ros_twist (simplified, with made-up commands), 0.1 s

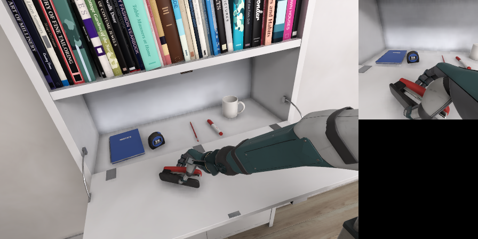R 314 -432 46, 62 -17 -76, -24 -97 2, 53, tips 14 13 124, 20 82 126, 4 80 125. Camera 379 73 578, -15 -84 -53, -96 25 -13

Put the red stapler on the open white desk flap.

twist: {linear: {x: -0.001, y: -0.002, z: -0.038}, angular: {x: 0.00, y: 0.00, z: 0.00}}
gripper: {position: 0.039}
thumb: {thumb_x: -0.004, thumb_y: -0.066, thumb_z: 0.010}
index: {index_x: 0.001, index_y: 0.047, index_z: 0.006}
middle: {middle_x: -0.001, middle_y: 0.028, middle_z: 0.009}
